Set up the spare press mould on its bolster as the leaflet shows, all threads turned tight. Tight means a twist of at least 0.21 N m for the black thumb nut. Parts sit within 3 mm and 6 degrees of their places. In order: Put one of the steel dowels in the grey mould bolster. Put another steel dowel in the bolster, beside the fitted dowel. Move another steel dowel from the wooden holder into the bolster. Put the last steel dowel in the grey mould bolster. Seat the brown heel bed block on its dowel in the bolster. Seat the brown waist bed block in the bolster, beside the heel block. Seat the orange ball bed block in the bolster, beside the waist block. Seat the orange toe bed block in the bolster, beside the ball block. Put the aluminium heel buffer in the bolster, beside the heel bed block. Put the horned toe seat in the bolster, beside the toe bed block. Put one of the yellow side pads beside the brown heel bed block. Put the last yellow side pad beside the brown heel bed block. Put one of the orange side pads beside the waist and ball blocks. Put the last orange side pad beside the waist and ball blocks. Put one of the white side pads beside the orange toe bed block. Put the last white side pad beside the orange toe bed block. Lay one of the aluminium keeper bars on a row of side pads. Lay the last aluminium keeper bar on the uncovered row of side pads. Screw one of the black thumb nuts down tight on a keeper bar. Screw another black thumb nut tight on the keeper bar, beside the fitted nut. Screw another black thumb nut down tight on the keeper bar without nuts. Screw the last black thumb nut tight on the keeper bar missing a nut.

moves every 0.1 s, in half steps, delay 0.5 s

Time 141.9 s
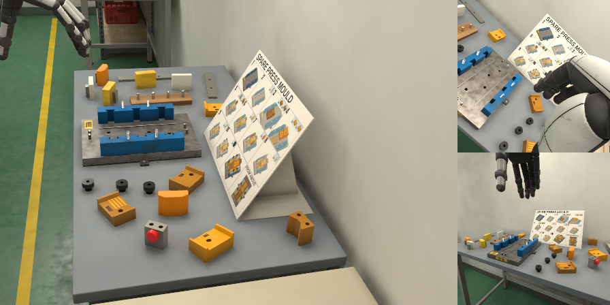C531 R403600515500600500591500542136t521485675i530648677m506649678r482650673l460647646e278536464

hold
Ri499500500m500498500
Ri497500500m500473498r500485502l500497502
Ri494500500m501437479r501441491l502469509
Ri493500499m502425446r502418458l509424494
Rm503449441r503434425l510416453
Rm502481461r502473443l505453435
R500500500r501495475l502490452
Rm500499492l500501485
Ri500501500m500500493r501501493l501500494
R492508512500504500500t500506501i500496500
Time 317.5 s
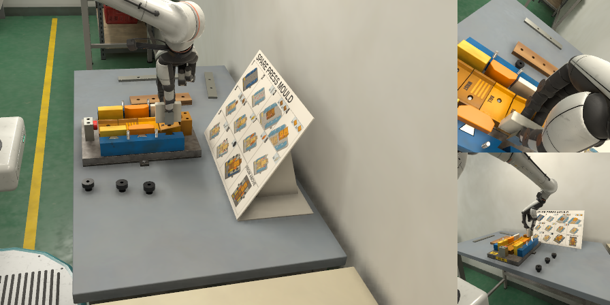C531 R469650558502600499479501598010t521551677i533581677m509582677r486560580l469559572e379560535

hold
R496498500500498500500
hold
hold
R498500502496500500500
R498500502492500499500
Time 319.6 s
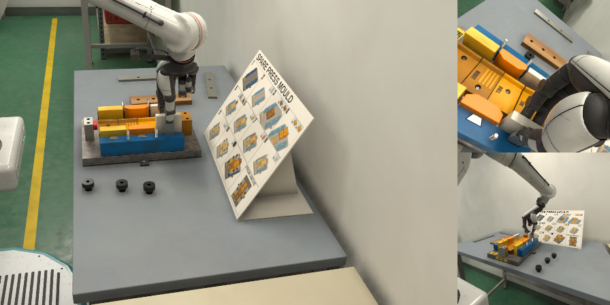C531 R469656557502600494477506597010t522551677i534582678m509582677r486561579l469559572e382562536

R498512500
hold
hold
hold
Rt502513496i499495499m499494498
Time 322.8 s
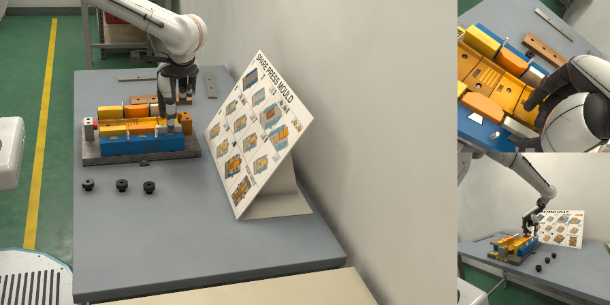C531 R469657557502600494477506597044t521527680i532611682m507573663r486557594l470555585e382562536

hold
R492498524t500509501i500494501
R485498553502500500500t500515501i500489501
R477498585502498500500t500514500i500489500
R471498608502498500500t500512500i500492499
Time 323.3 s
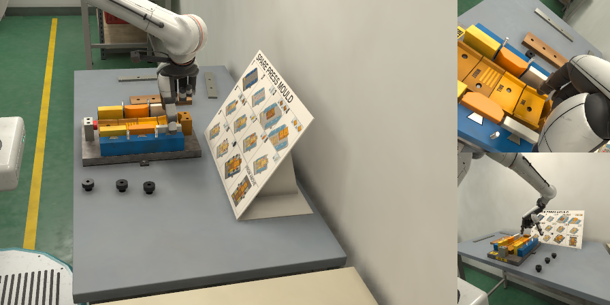C531 R469657557502600494477506597099t522485675i522647677m509562606r486557594l470555585e382562536

R466496626504498500500t499512500i499491499
R466496630t499514500i499488500
R466498632506498498500t500512500i500488500
R466498630t500510499i500487498
R466498632506500500500t500509493i500488491
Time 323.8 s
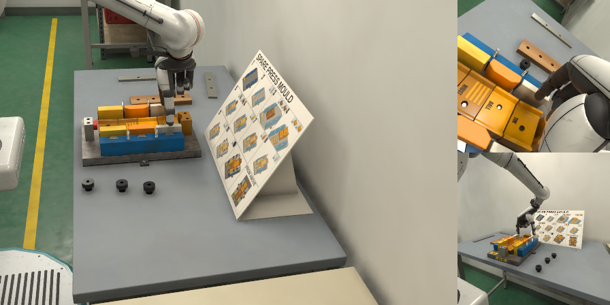C531 R465657575501600495477505597074t522502676i522632678m509562606r486557594l470555585e380561541

R465496634508498501500t500510486i501488484
R468496632i502489482
R465498634508498499500t501503492i501497491
R466498630t502506491i501497496
R466498632508500499500t502509492i500500501m500500499
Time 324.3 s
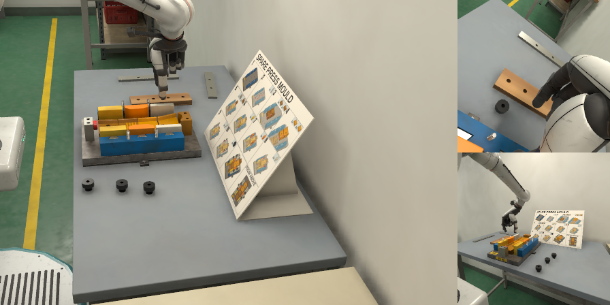C531 R457658607500600497475503597046t521520676i521613676m509562606r486557594l470555585e377560549

R468498630508500501500t502511493i501495500m500500496r500501497l500501497
R468500632508498501500t500500499i500498499m499500500r500501500l500501500
R468514626508498499500t499496504i500499499m500500501
R468534618t500497501i500501499m500500502r500500502l500499501
R479570581506500498500t500499499
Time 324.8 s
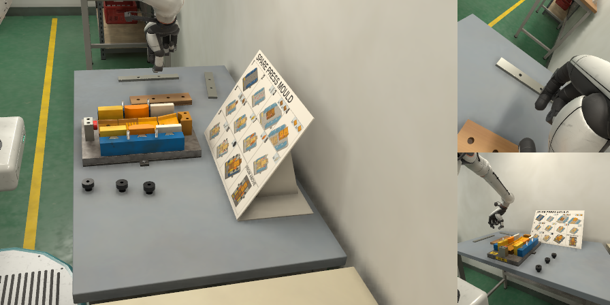C531 R448658644499600500474500596028t523532657i523600657m509562606r486557594l470555585e378563562

R487596543
R497588512
R500564500
R500532496
R500510496
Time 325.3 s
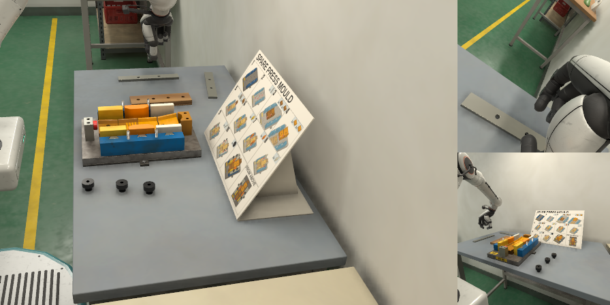C531 R439663679499600502472497596024t523535656i524599657m509562605r486558594l469556584e381572578

hold
hold
hold
hold
R498496496
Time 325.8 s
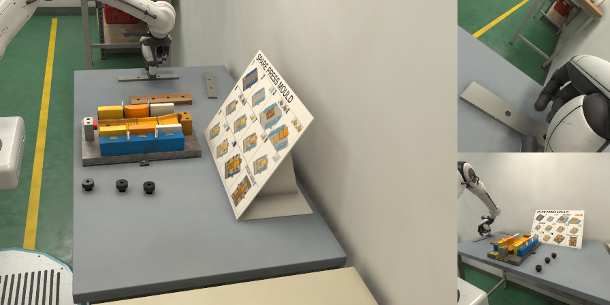C531 R438681682499600504472496596024t523535654i524599657m509562605r486557594l469555584e385579584

hold
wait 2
R500510502
R500522504
R498528502
R498522498502500500500
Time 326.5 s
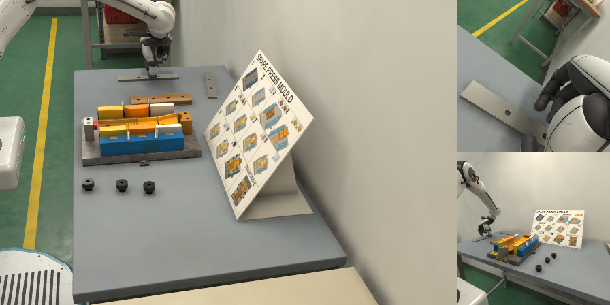C531 R439681682499600505472495596024t523535654i524599657m509562605r486557594l469555584e384578583

R498512496
hold
Rt500500501
hold
Rt500503501i500497500
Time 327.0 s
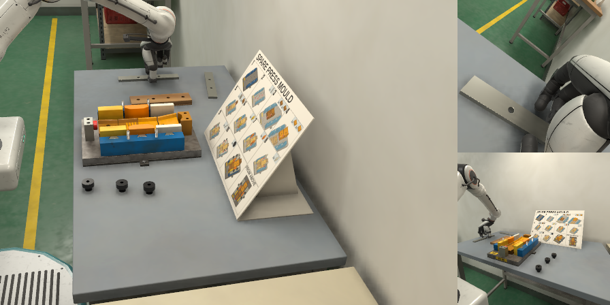C531 R439686683499600505472495596024t523535654i524599656m509562605r486557594l469555584e386581585

Rt501505501i501495500
Ri501495500
Ri500495500
Ri500495500
Rt500502500i500495500
Rt500502500i500501500
R498504498t500502499i501496498r500500499
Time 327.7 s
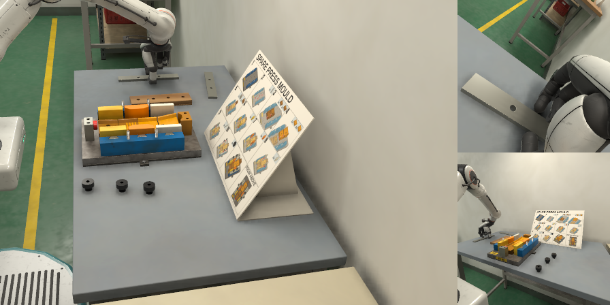C531 R439686683499600505472495596019t524538654i524595656m509562605r486557594l469555584e386581585

Rt501510496i502488495m500500497r500500496l501501497
Rt502518493i504480491m500499495l501501496
Rt502521492i504480490m500500495r500500496l501501496
Rt502522492i504479490m500500495r500500496l501501496
Ri503479490m500500496r500500496
Rm500500496r500501496l500501497
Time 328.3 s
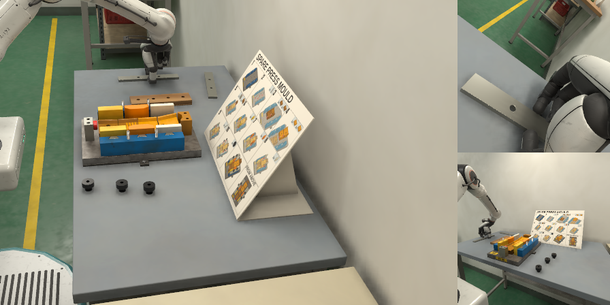C531 R439686683499600505472495596013t524541653i525589656m509561604r486557593l470555583e386581585

R496502498t502522491m500500496r499501496l500501497
R496496498m500500496r499501496l500501497
R496486498m500500496r500501496l500501497
R498472498
R500464498m500502498r500502498l500501498
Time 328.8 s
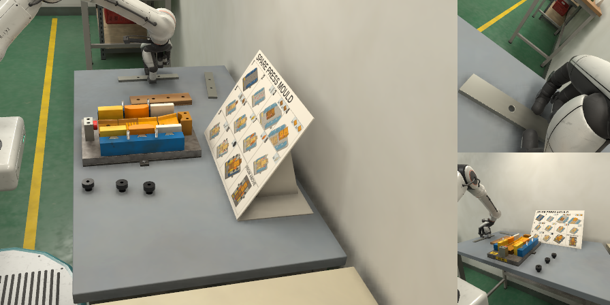C531 R439686683499600505473495596012t525542654i526589656m509561596r486558586l470557577e386581585

R500474498
R498488498m500502498r499502499
hold
hold
R500474498
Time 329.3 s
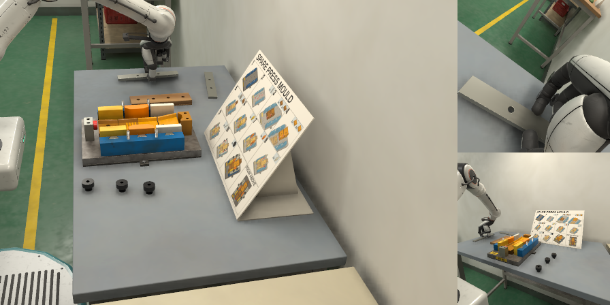C531 R439682683499600505473495596013t525541655i526588656m509562591r486559581l469559573e385579584

R500446496
R501416482
R502404462
R509420424
R511454388498500502500
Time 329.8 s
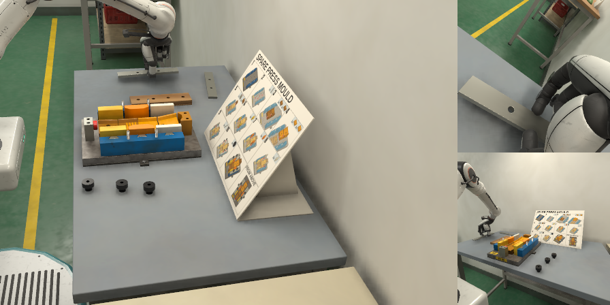C531 R439679683499600505472495596013t525541655i526588656m509564589r486561580l469559572e384578583

R514480367496502502500
R515492363
R513498365496500504500t503523489
R513500365
R513500365494500504500
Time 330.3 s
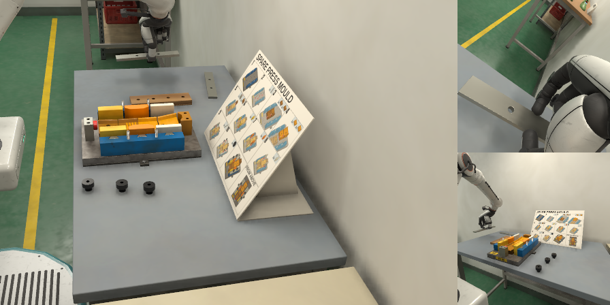C531 R440661671500600506473494596013t525542655i526588656m509564589r486561580l469559572e380570575

R513498365
R515498363
R515500363
R513500361494500504500
R513500365
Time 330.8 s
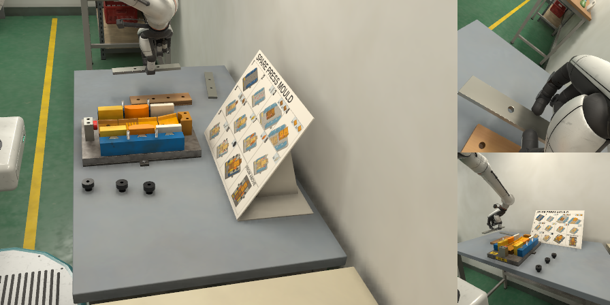C531 R444659635499600505474495596013t525542655i526588656m509564589r486561580l469559572e374560558

R513500363
R512500367494500504500
R513500365
R515500365
R512500373494502502500
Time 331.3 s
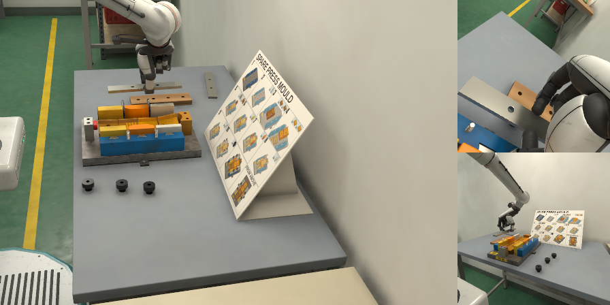C531 R448659598499600504475496597013t525542655i526588656m509564589r486561580l469559572e370557546

R511502384
R507512414
R503520448
R499516478
hold
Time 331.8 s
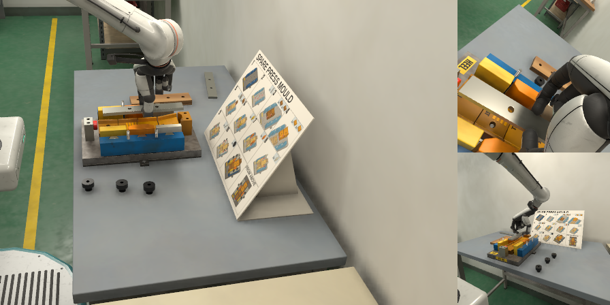C531 R453659559498600503476497597013t525542655i526588656m509564589r486561580l469559572e372557535

hold
hold
hold
hold
R498500500
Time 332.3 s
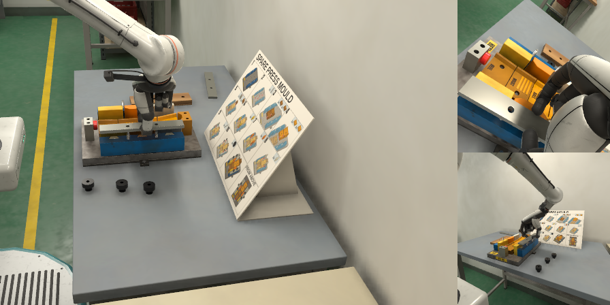C531 R454662546497600501476498597013t525542655i526588656m509564589r486561580l469559572e376559531

hold
Rt504523489i502480490
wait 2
R498500502500496502500
R498502502502494502500
R498502500
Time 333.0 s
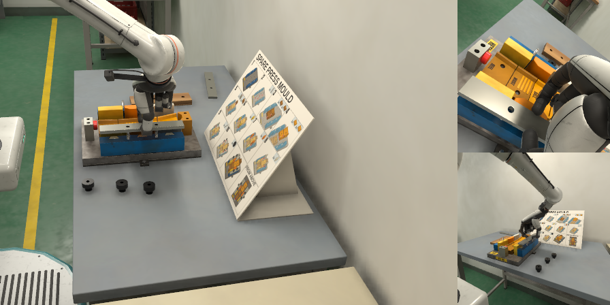C531 R454663546497600500476499597013t525542655i526588656m509564589r486561580l469559572e376559531

R496502498
R496508500
R498512500
R498510500
hold
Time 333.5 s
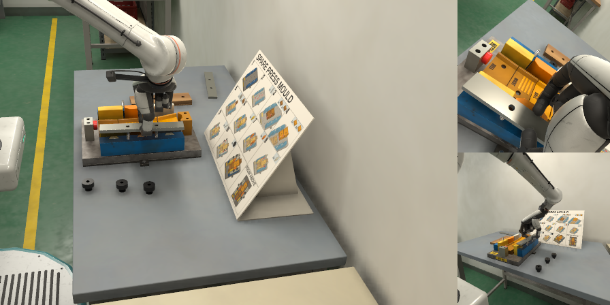C531 R454663546496600501473498596014t527541655i525588656m509564589r486561580l469559572e377560531

hold
R498500500
R498490500
R498490500
hold
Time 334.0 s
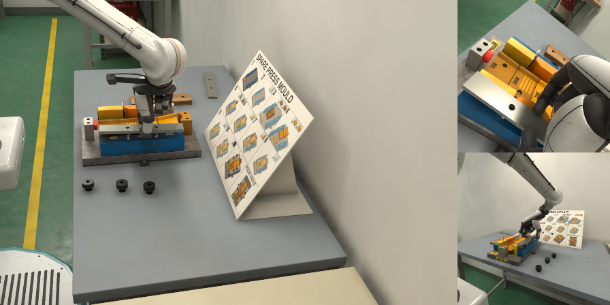C531 R454664546497600501473498596014t527541654i525588656m509564589r486561580l469559572e378560531

hold
R498498500494492500500
R500498502490486499500t501524488i504481491
R500498504492490499500
hold
R498496498
